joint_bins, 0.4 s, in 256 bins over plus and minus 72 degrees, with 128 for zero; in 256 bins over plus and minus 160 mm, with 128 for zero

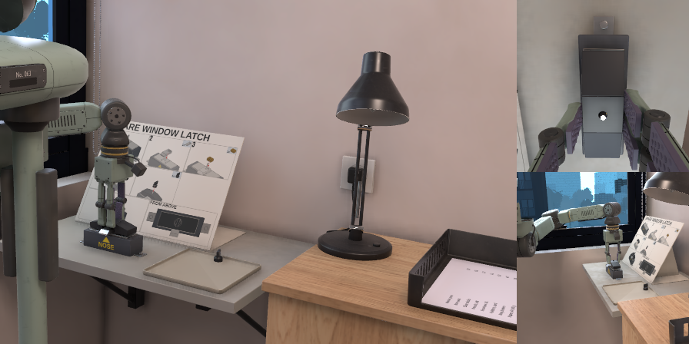R joints -55 100 78 114 77 97 44, 663 -25 880, 0 0 -100, -97 25 0, 36. Torso joints 589. Camera -806 -669 1347, 96 20 -21, 21 -98 6

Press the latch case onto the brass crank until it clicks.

128 127 130 129 130 127 128 48 128
